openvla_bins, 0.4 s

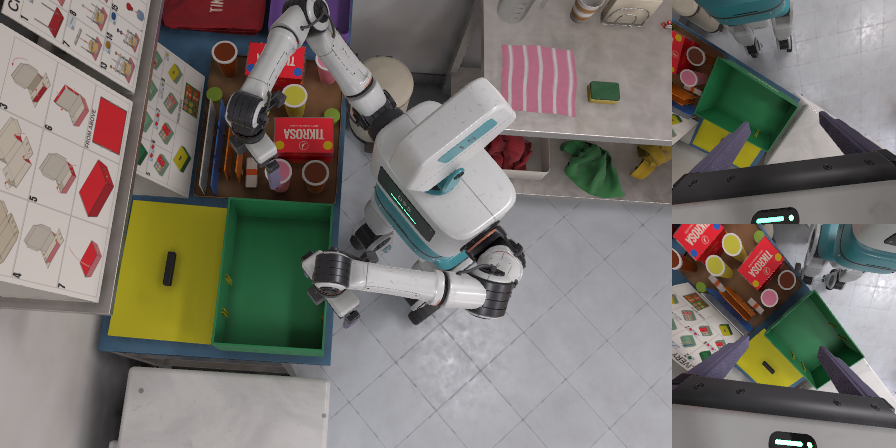R -183 -146 1458, -3 29 96, 60 77 -22, 128. L -15 158 1353, -3 29 96, 60 77 -22, 128. Base. Camera 1836, 3 -29 -96

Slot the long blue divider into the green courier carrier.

114 109 130 123 131 157 255 128 128 128 128 128 128 255 128 128 128
